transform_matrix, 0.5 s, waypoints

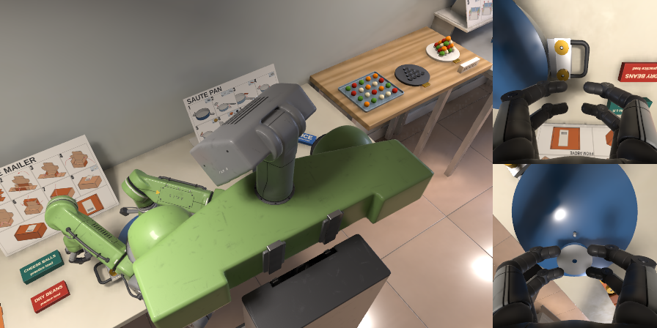R 424 198 947, 0 0 -100, 90 -44 0, 35, tips 18 -26 131, 18 25 131, -18 24 130, -18 -25 130. L 457 410 942, 4 0 -100, -7 100 0, 21, tips 18 19 130, 18 -18 130, -18 -17 130, -18 18 130. Base. Camera -287 207 2041, 58 -28 -77, -47 -88 -3
right matrix: 0.437 0.900 0.000 0.424 0.900 -0.437 -0.001 0.198 -0.001 0.001 -1.000 0.947; gripper: 0.035; thumb: 0.018 -0.026 0.131; index: 0.018 0.025 0.131; middle: -0.018 0.024 0.130; ring: -0.018 -0.025 0.130
left matrix: -0.997 -0.070 0.044 0.457 -0.070 0.998 0.002 0.410 -0.044 -0.001 -0.999 0.942; gripper: 0.021; thumb: 0.018 0.019 0.130; index: 0.018 -0.018 0.130; middle: -0.018 -0.017 0.130; ring: -0.018 0.018 0.130
base: 0.000 0.000 0.000

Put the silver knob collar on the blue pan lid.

right matrix: 0.436 0.900 0.000 0.424 0.900 -0.436 -0.002 0.198 -0.002 0.001 -1.000 0.933; gripper: 0.020; thumb: 0.018 -0.024 0.130; index: 0.018 0.019 0.129; middle: -0.018 0.020 0.129; ring: -0.018 -0.019 0.128
left matrix: -0.997 -0.070 0.044 0.457 -0.070 0.998 0.001 0.410 -0.044 -0.002 -0.999 0.942; middle: -0.018 -0.018 0.130
